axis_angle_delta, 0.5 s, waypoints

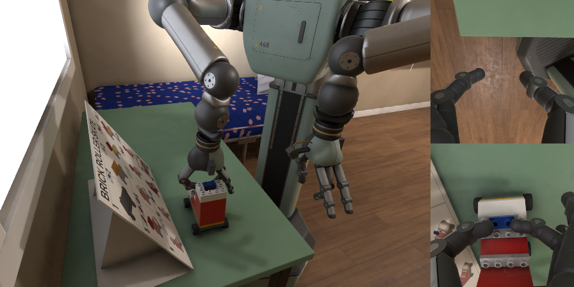R 506 7 69, -4 -13 -99, -82 57 -4, 19, tips 0 -19 129, 23 78 145, 0 17 131, -23 80 145. L 379 252 130, -1 0 -100, -56 -83 0, 44, tips 0 32 145, 23 -103 129, 0 -30 147, -23 -103 129. Base. Camera 928 355 530, -70 -51 -50, -62 79 5

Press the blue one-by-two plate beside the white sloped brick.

right position: 0.0 -0.1 0.0; rotation: -0.83 0.56 -0.04 6.5; gripper: 0.4; thumb: 0.0 1.2 -0.7; index: 0.0 0.0 0.0; middle: 0.0 -1.9 -1.1; ring: 0.0 0.0 0.0
left position: 0.0 0.0 0.0; rotation: 0.87 0.49 0.02 0.1; gripper: 4.4; thumb: 0.0 0.0 0.0; index: 0.0 0.0 0.0; middle: 0.0 -0.1 -0.1; ring: 0.0 0.1 0.1
base: 0.0 0.0 0.0
